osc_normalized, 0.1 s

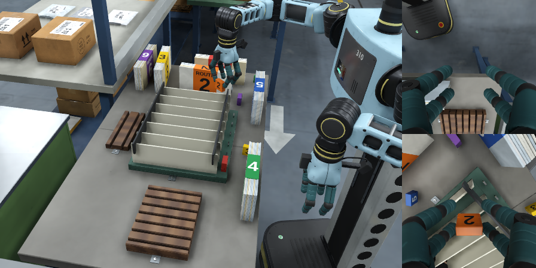R 430 -249 146, 0 -1 -100, -56 83 0, 32, tips 19 -24 131, 19 24 131, -19 25 131, -19 -25 131. L 309 343 181, 0 0 -100, 25 97 0, 43, tips 19 30 131, 19 -30 131, -19 -29 131, -19 30 132. Base. Camera 625 881 811, -8 -78 -62, -100 8 2

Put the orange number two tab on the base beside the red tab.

[-0.006, 0.129, -0.004, -0.001, 0.000, -0.100, 0.41, 0.000, 0.000, 0.000, 0.000, 0.000, 0.000, 0.000, 0.000, 0.000, 0.000, 0.000, 0.000, 0.000, 0.000, 0.000, 0.000, 0.000, 0.000, 0.22, 0.000, 0.000, 0.000, 0.000, 0.000, 0.000, 0.000, 0.000, 0.000, 0.000, 0.000, 0.000, 0.000, 0.000, 0.000]
